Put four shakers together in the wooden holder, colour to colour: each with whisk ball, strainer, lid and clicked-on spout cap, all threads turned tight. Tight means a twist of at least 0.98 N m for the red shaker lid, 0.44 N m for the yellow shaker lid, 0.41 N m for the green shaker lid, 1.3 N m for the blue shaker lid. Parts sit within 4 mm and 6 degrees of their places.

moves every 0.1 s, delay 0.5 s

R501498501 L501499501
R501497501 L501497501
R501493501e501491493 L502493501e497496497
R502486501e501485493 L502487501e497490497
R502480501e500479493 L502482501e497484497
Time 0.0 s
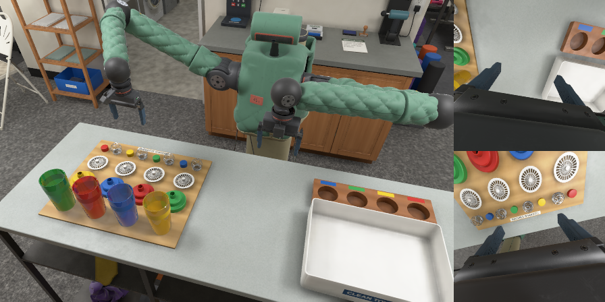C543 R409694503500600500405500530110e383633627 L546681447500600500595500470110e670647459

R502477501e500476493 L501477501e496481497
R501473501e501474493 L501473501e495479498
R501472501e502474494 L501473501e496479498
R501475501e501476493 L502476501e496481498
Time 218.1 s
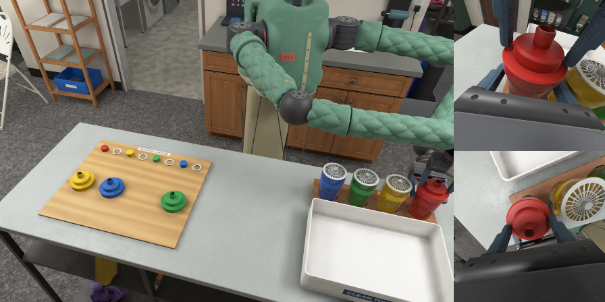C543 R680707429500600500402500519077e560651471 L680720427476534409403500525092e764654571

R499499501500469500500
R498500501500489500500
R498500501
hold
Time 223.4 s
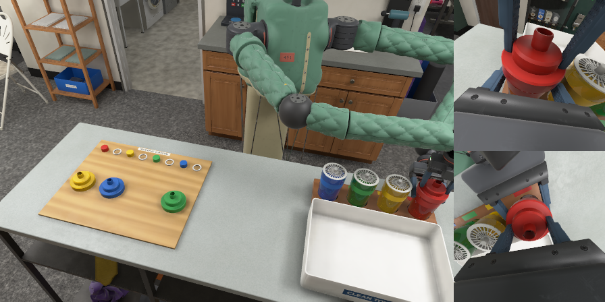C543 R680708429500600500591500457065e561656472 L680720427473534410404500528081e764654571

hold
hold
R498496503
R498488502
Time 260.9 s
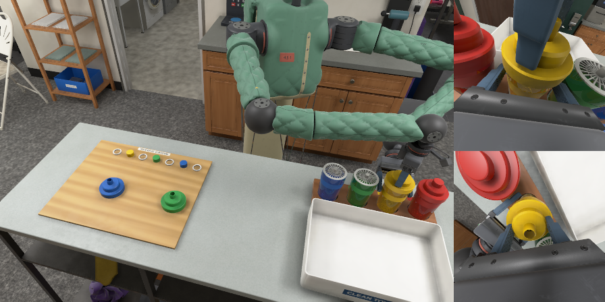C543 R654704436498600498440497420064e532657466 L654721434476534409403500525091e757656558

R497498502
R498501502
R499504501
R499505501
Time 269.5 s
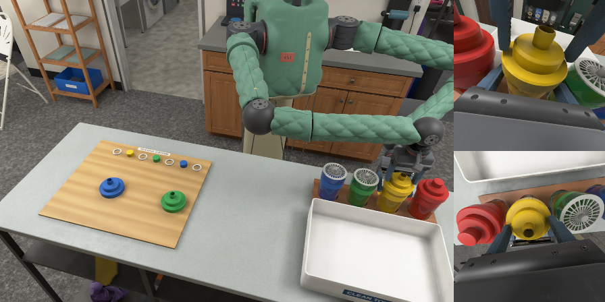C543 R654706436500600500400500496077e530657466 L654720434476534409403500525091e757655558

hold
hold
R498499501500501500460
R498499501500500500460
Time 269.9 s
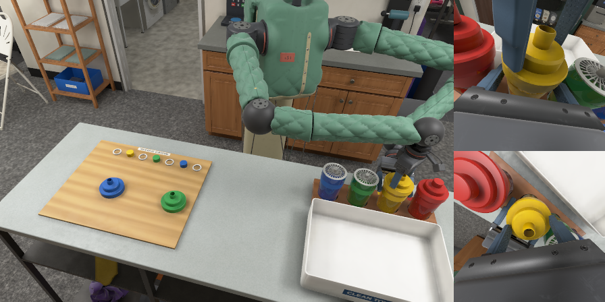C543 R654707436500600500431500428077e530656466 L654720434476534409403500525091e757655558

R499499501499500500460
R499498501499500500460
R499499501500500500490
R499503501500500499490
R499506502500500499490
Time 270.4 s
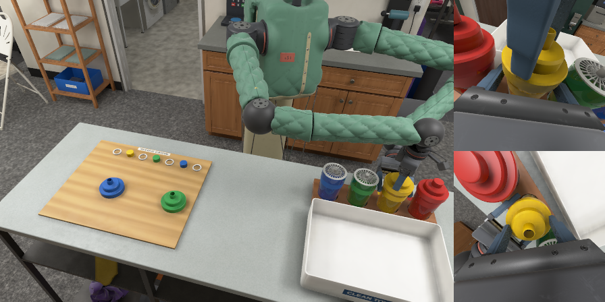C543 R654707436500600500437500422077e530657466 L654720434476534409403500525091e757655558

R499507502
R499507501
hold
hold
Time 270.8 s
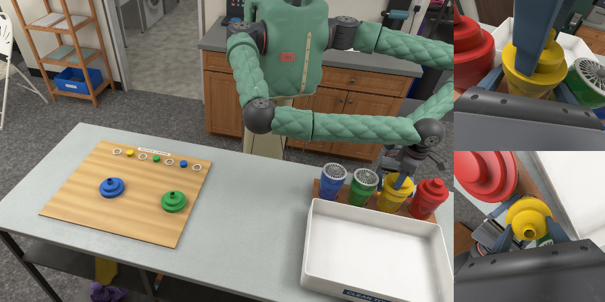C543 R654707436500600500438500422065e530657466 L654720434476534409403500525091e757655558

hold
hold
R499507501500521500500
R499507501500542500500
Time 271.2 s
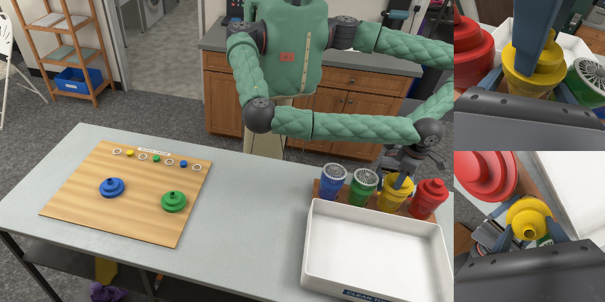C543 R654707436500600500438499422065e530657466 L654720434476534409403500525091e757656558

R498508501500549499500
R498508501500550499500
R498508501500549500500
R498508501500551500500 L499498500500500500460
R498508501500550499500 L499498500500500500460
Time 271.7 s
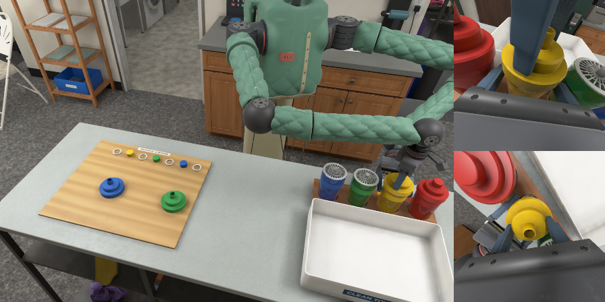C543 R654707436499600500423499436065e531657466 L654720434476534409403500525091e757656558

R498508501500550500500 L498498501500500500460
R498508501500551500500e505516502 L499498501500500500490
R498508501500551500500 L499498501500500500490
R498508501500550500500 L499498501500500500490
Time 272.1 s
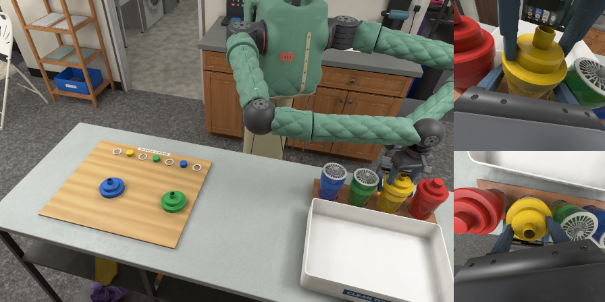C543 R654707436500600500400500506065e531658466 L654720434476534409403500525091e757656558

R497508501499550500500
R497508502499550500500
R497508501500551500500
R497508501500551500500
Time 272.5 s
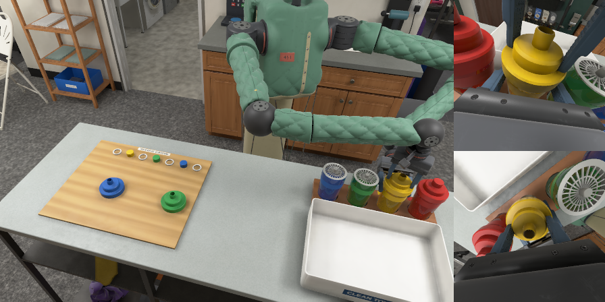C543 R654708436500600500431500572065e531661466 L654720434476534409403500525082e757656558

R497508501500549501500
R498508502500550501500
R497508502500550501500
R497508502500550500500
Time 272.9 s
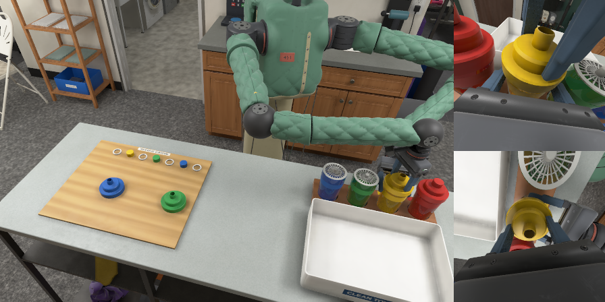C543 R654708436500600500499500600065e531663466 L654720434476534409403500525082e757656558

R497508502500551500500
R498508502500550501500e509516503
R498508502501547501500
R498508502501535500500
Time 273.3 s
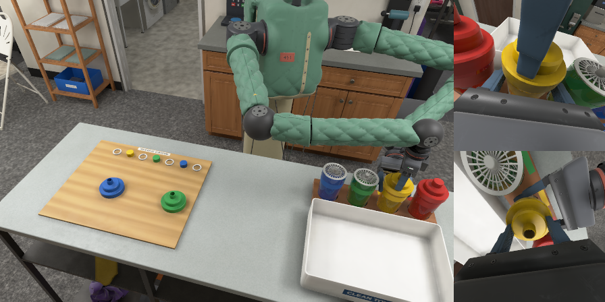C543 R654708436500600500567500574065e531665466 L654720434476534409403499525082e757656558

R498508502501521500500
R498507502500515501500
R498507502500514501500
R498507502501514500500
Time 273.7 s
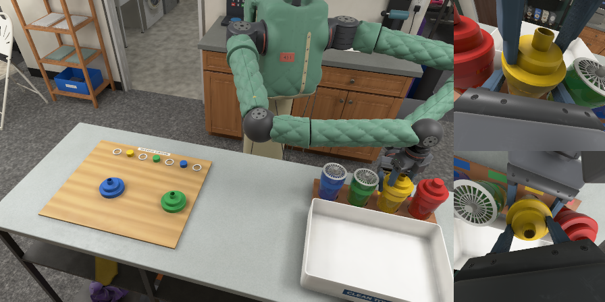C543 R654708436500600499600500509065e531669467 L654720434476534409403499526082e757656558

R498507502501513500500
R498507502500509500500
hold
hold
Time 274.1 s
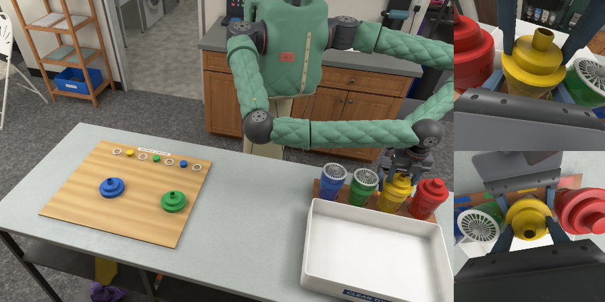C543 R654708436500600499597500477065e532670467 L654720434476534409403499525082e758656558

hold
R498507502501504500500
R498507502501506500500
hold
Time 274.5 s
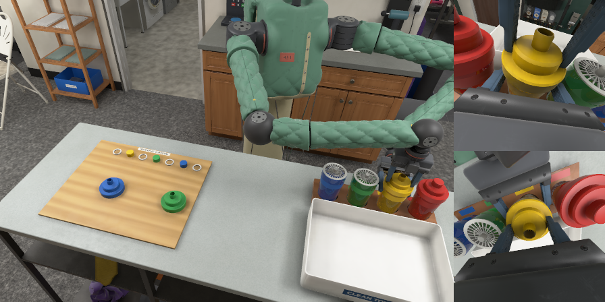C543 R654708436500600499593499464065e532670467 L653720434475534409404499527082e758656559

hold
R498503502 L500498500500497499510
R499499502501502500512
R499498502
hold
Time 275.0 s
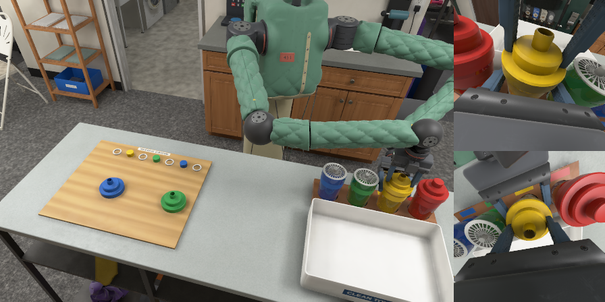C543 R654708436500600499593499462065e532670467 L653720434474534410404499528082e758655559

R498498502500501500500
R498496502
R498488502
R497479502
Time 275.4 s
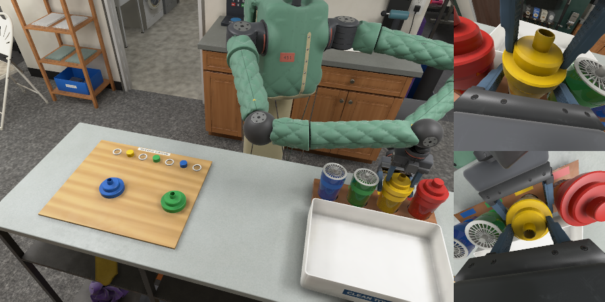C543 R654708436500600500592500462075e532670467 L654720433475534409404500526092e758655558

R489472503e498485498
R479469506500500500474e486473496
R466475510500498500500e473477496
R454484513500495500500e463492498
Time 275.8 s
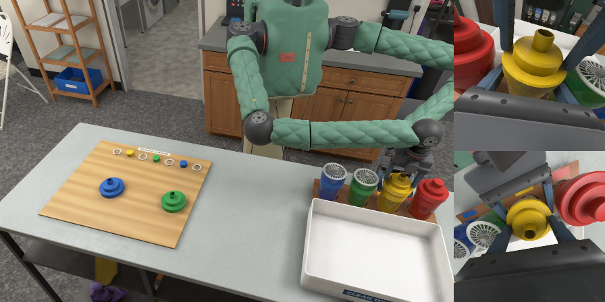C543 R654707436500600500592500461077e532669467 L654720434476534409403500525092e757655558

R449495514500494500500e456507501 L498499501
R449501515500494500500e456509503
R448507516501493500500
R450507515501493500500
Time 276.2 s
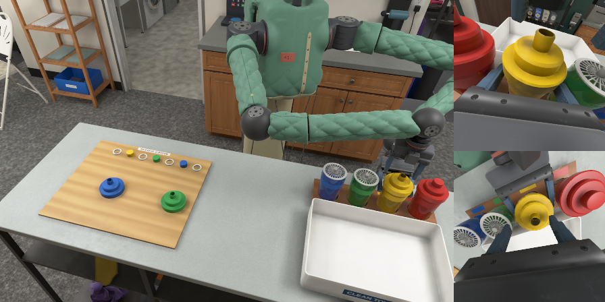C543 R648696438500600500592500461077e522659465 L654720433476535409403500525092e757655558

R450508515501493501500
R449507515500493501500
R448506515500493500500
R448506515501494500500
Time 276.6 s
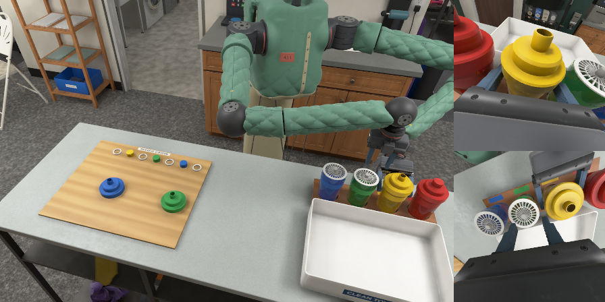C543 R626694444500600499595499469051e500661467 L653720434476535409403500525092e757655558

R449507515501494500500
R449507515500493500500
R449507515500493501500
R450507515501494501500
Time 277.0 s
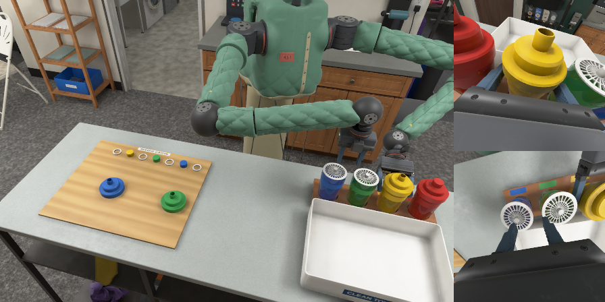C543 R604698450500600499598500480051e478664472 L654720434476534409403500525092e758655558

R451507515501494500500
R448507515500493500500
R448507515500493500500e455498531
R448507515500494500500
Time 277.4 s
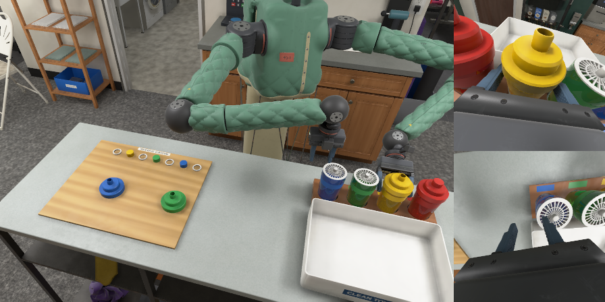C543 R582701457500600499599500490051e457666481 L654720434476535409403500525092e758655558

R450506515500494500500
R450506515501493501500
R450507515501493501500
R451507514500494500500
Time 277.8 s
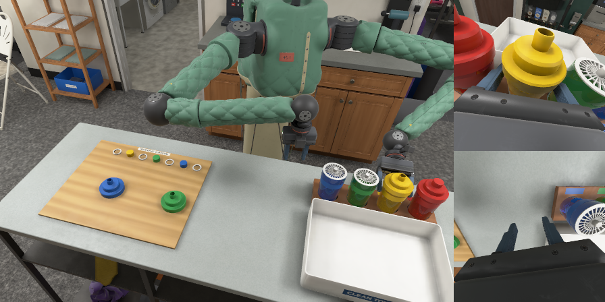C543 R560705463500600500600500500051e436666495 L654720434476535409403500525092e758655558

R451506514500494500500
R450506515500493500500
R450506515500493500500
R450507516500494500500
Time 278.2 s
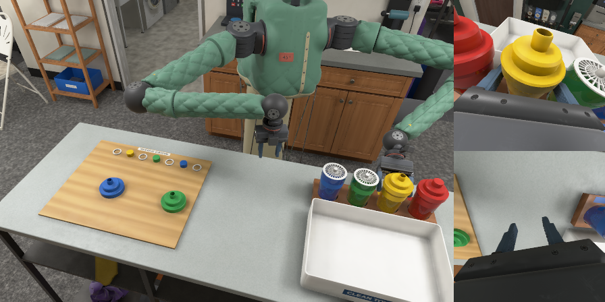C543 R538708470500600500600500510051e417665512 L653720434476535409403500525092e758655558

R451507515500494500500
R451506515500493501500
R451506515500493501500
R451506515500494500500
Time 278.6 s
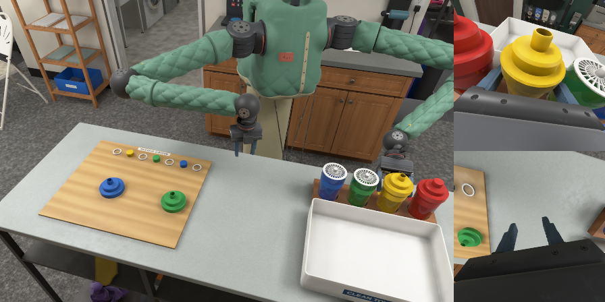C543 R516712476500600500598500520051e401662534 L653720434476535409403500525092e757655558

R451506515500494500500
R451506515500494501500
R450507516500493501500e491486544
R451506515500493500500e494488543
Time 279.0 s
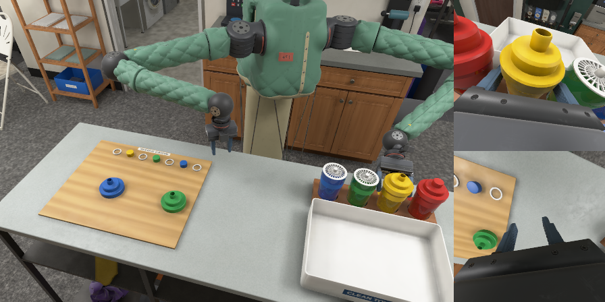C543 R494715482500600500595500530051e390655558 L653720434477535409403500525092e757655558

R451506515500494500500
R451507515500494500500
R450506515500493500500
R451506515500493501500e500489533
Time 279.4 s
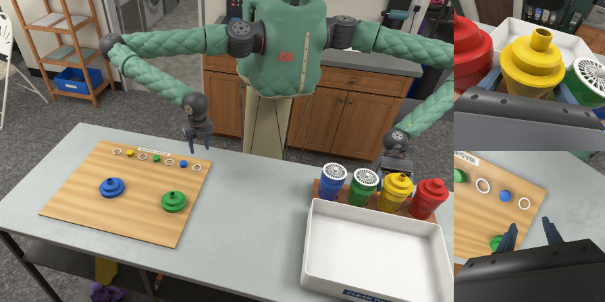C543 R472719488500600500592500539051e384647582 L653720434476535409403500525092e757656558

R452506515500494501500e501491530
R451506515500494500500e502490529
R451506515500493500500e503491525
R451506515500493501500e503492522
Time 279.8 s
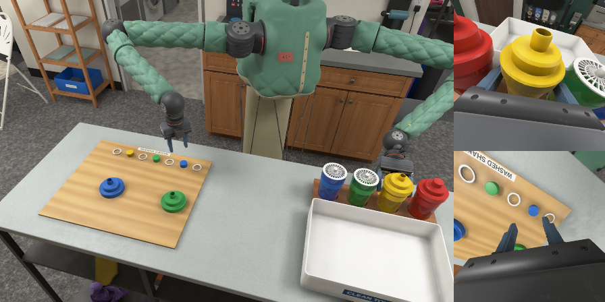C543 R450722495501600500588499548051e384640602 L653720434477535409403500525092e757656558

R452507515500494501500e503493519
R453507515500494500500e503494516
R459507513500495500500e502496511
R466508511e501498506
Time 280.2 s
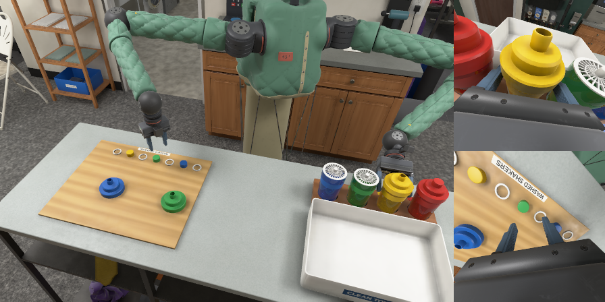C543 R428726501501600500583499556051e385635616 L653720434476535409403500525092e757656558

R478507507
R487506505
R495503503
hold
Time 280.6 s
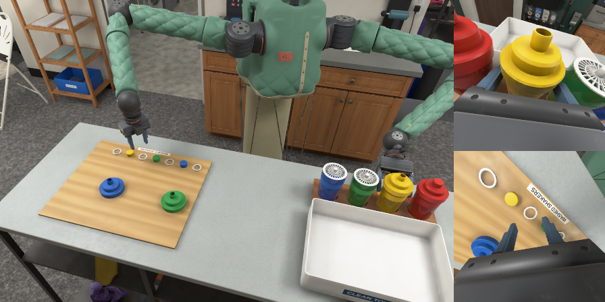C543 R407730507501600500577499564051e387632625 L653720434477535409403500525092e757656558

hold
R501498501
hold
R502499500 L502499501
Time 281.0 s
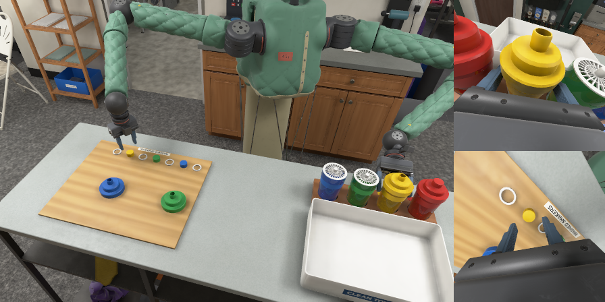C543 R398733510501600500576499565051e387631627 L653720433477535409403500525092e757656558

R503498500 L503499502
hold
hold
hold
R501506501
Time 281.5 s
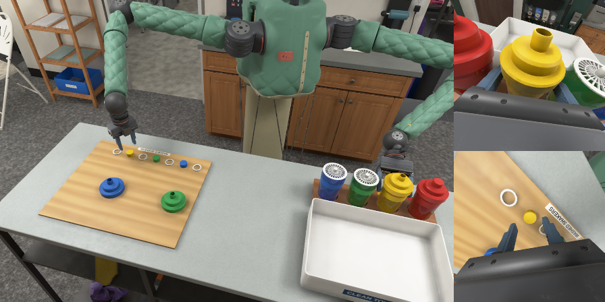C543 R398733510500600500576500565051e387631627 L653720433477535409403500525092e757656558

R501515501
R501520501
R500521501
R500517501e497508489
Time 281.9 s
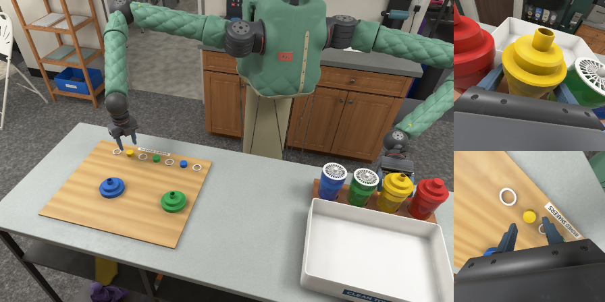C543 R399733509500600500576500565051e387631627 L654720434477535409403500525092e758656559

R501512502
hold
hold
R501498501
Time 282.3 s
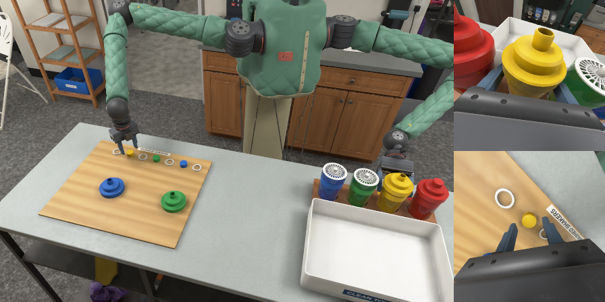C543 R399742509500600500576499565051e386632623 L654721434477535409403500525092e758656558

R501498501499499500460
R501498501500499500460
R501498501500500500460
R501499501500500500467
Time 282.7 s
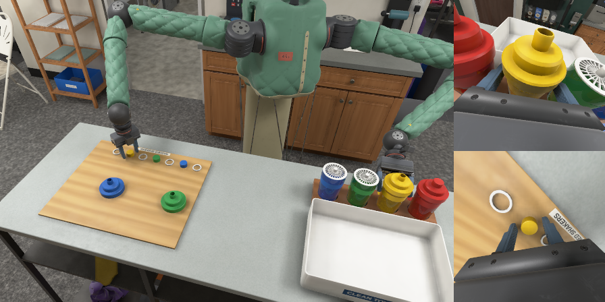C543 R399745510500600500576500565051e386633622 L654720434477535409403500525092e758656559

hold
hold
R501493501
R501483501
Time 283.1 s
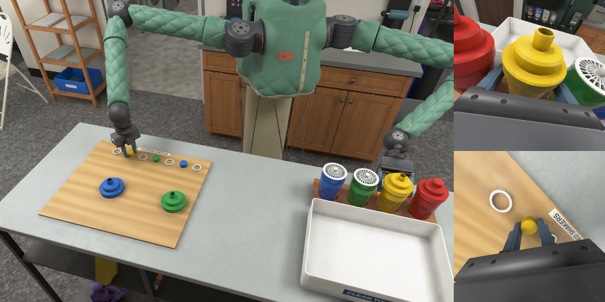C543 R399745509500600500576500565031e386633622 L654720434477535409403500525092e758656559

R506472500
R514461498e501499505
R523457494e500501501
R533461492500498500500e499502492
R541469490500496500500e497505485
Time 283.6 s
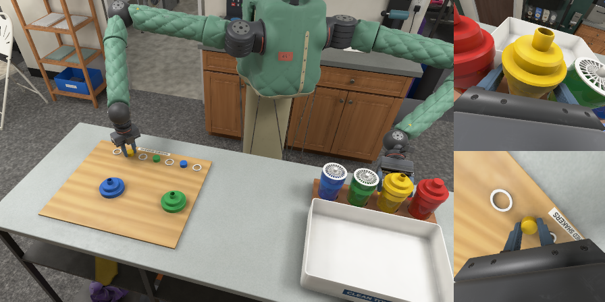C543 R399742509500600500576500565031e386632623 L654721434477535409403500525092e758656558

R545476488500494500500e495509480
R548482487500494500500
R549487487500494500500
R551489487500493500500
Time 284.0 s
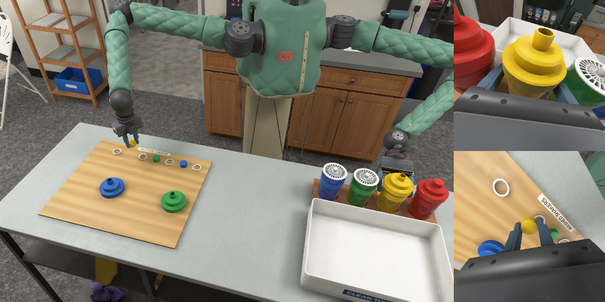C543 R408726507500600500575500566031e387631625 L654720434477535409403500525092e758656559

R551490488500493500500e495515462
R552491487500493499500e496517458
R550492487500493499500e498516454
R550492487500493500500e500518450
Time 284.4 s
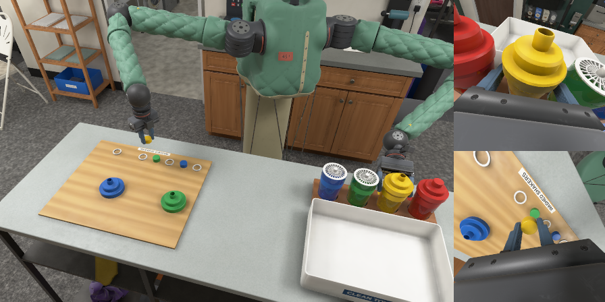C543 R429718500500600500568500573031e385634616 L654721434477535409403500525092e758656558

R551492487500493500500
R552492487500493500500
R551492487500494500500
R552491487500494500500
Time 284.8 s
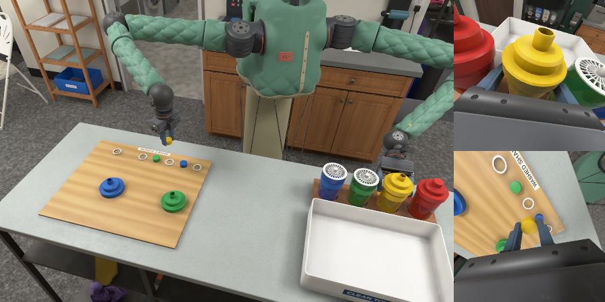C543 R451715494500600500560500580031e383640600 L654720434477535409403500525092e758656558

R551492488500493500500
R550492488499493499500
R552492487499493499500
R551491487500493500500
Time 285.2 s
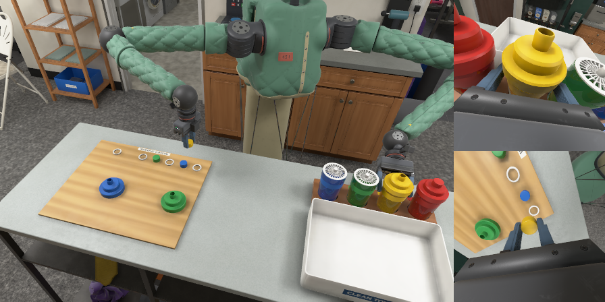C543 R473712488500600500552500586031e385648578 L654721434477535409403500525092e758656559

R552491487500493500500e528516438
R552491487500493500500e532513439
R551492487500494500500e536512441
R553492487500493500500
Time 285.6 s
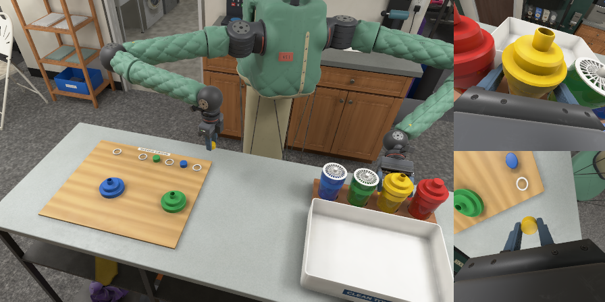C543 R495709481500600500543500590031e391656554 L654721434477535409403500525092e758656559

R552491487499493500500
R550492487499494500500
R551492487500493499500
R550492488500493499500e547505455
